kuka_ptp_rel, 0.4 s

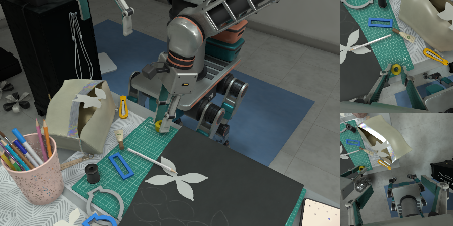R joints 131 6 -92 93 -101 109 -128, 493 41 224, 0 0 -100, 0 -100 0, 144. L joints -35 136 33 126 97 -48 58, 539 262 30, 23 -13 -96, -50 -87 0, 30. Torso joints 162. Camera 1041 653 619, -61 -44 -66, -59 81 0

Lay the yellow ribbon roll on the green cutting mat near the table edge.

R: PTP_REL {A1 0.02, A2 0.03, A3 0.03, A4 0.09, A5 0.00, A6 0.00, A7 0.06}
L: PTP_REL {A1 0.10, A2 -0.02, A3 0.00, A4 0.07, A5 -0.13, A6 -0.02, A7 0.14}
L: GRIP(55.5)
